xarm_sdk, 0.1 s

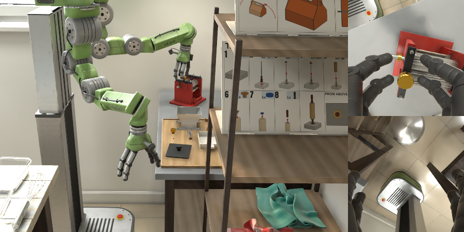R 315 -493 87, 0 0 -100, -76 -65 0, 126, tips 18 -74 147, 18 74 147, -18 74 147, -18 -74 147. L 481 363 170, -12 5 -99, 36 93 1, 38, tips 18 27 147, 18 -27 147, -18 -26 146, -18 26 146. Base. Camera 429 -1801 869, 1 92 -40, 100 0 2
right.set_servo_cartesian([315.0, -492.9, 87.0, -180.0, -0.3, -49.5])
right.set_gripper_position(850)
right.move_thumb(18.4, -73.9, 146.7)
right.move_index(18.4, 73.7, 146.7)
right.move_middle(-18.4, 73.7, 146.7)
right.move_ring(-18.4, -73.7, 146.7)
left.set_servo_cartesian([481.0, 363.3, 169.9, 179.6, -7.5, 159.1])
left.set_gripper_position(259)
left.move_thumb(18.4, 27.2, 146.5)
left.move_index(18.4, -27.3, 146.8)
left.move_middle(-18.4, -26.3, 146.3)
left.move_ring(-18.4, 26.3, 146.3)
base.move(0.0, 0.0, 0.0)

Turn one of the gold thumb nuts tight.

right.set_servo_cartesian([315.3, -492.7, 87.0, -180.0, -0.2, -49.5])
right.move_index(18.4, 73.6, 146.7)
right.move_middle(-18.4, 73.6, 146.7)
right.move_ring(-18.4, -73.6, 146.7)
left.set_servo_cartesian([480.6, 355.3, 170.3, 179.5, -7.6, 188.6])
left.set_gripper_position(260)
left.move_thumb(18.4, 26.6, 146.5)
left.move_index(18.4, -27.4, 146.7)
left.move_middle(-18.4, -26.5, 146.0)
left.move_ring(-18.4, 26.1, 146.6)
base.move(-0.3, -0.3, 0.0)
